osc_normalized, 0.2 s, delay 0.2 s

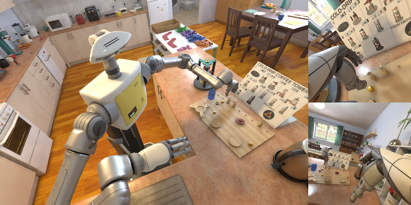R 411 -167 416, 18 61 -77, 74 43 52, 104, tips 9 -10 133, 25 112 135, 7 113 135, -11 113 131. L 589 566 114, 0 0 -100, -50 -87 0, 55, tips 13 -16 134, 26 -86 135, 7 -86 135, -11 -44 71. Base. Camera 529 -396 927, -40 58 -71, 88 45 -13

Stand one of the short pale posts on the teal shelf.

[0.000, 0.000, 0.000, 0.000, 0.000, 0.000, -1.00, 0.000, 0.000, 0.000, 0.000, 0.000, 0.000, 0.000, 0.000, 0.000, 0.000, 0.000, 0.000, 0.000, 0.000, 0.000, 0.000, 0.000, 0.000, -0.05, 0.000, 0.000, 0.000, 0.000, 0.000, 0.000, 0.000, 0.000, 0.000, 0.000, 0.000, 0.000, 0.000, 0.000, 0.000]
